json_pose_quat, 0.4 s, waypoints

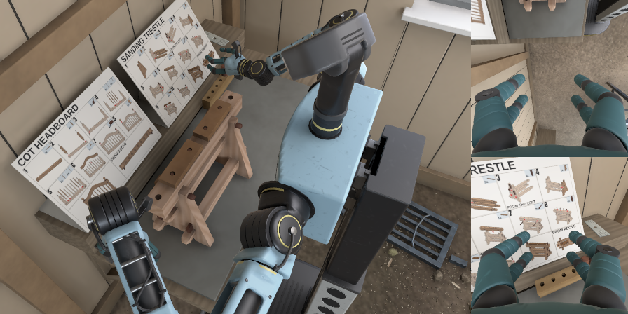R 550 -464 239, 92 -30 -25, -33 -94 -11, 57, tips 19 -37 131, 19 37 131, -19 36 131, -19 -36 131. L 334 359 395, 10 -1 -99, -99 3 -10, 72, tips 19 44 131, 19 -44 131, -19 -44 131, -19 44 131. Base. Camera -14 578 1201, 26 -55 -80, -91 -42 0
{"right": {"position": [0.550, -0.464, 0.239], "rotation": [0.061, 0.774, -0.166, 0.608], "gripper": 0.057, "thumb": [0.019, -0.037, 0.131], "index": [0.019, 0.037, 0.131], "middle": [-0.019, 0.036, 0.131], "ring": [-0.019, -0.036, 0.131]}, "left": {"position": [0.334, 0.359, 0.395], "rotation": [0.033, -0.694, 0.718, -0.038], "gripper": 0.072, "thumb": [0.019, 0.044, 0.131], "index": [0.019, -0.044, 0.131], "middle": [-0.019, -0.044, 0.131], "ring": [-0.019, 0.044, 0.131]}, "base": [0.000, 0.000, 0.000]}

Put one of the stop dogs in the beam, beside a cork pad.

{"right": {"position": [0.548, -0.547, 0.152], "rotation": [0.242, 0.716, -0.302, 0.582], "thumb": [0.019, -0.036, 0.131], "middle": [-0.019, 0.037, 0.131], "ring": [-0.019, -0.037, 0.131]}, "left": {"gripper": 0.073, "index": [0.019, -0.045, 0.131], "ring": [-0.019, 0.045, 0.130]}}
